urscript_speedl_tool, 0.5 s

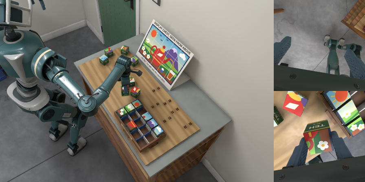R -72 1055 791, -2 100 -8, 14 -8 -99, 47. L -708 907 1423, 0 100 0, 81 0 -59, 110. Base. Camera 2011, 0 81 59, 100 0 0

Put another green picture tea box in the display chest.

speedl(in_tool([-0.004, 0.221, 0.026, -0.10, 0.02, 1.59]), a=5) # right
rq_move(156) # right
speedl(in_tool([0.000, 0.000, 0.000, 0.00, 0.00, 0.00]), a=5) # left
rq_move(0) # left
set_base([0.000, 0.000, 0.000])
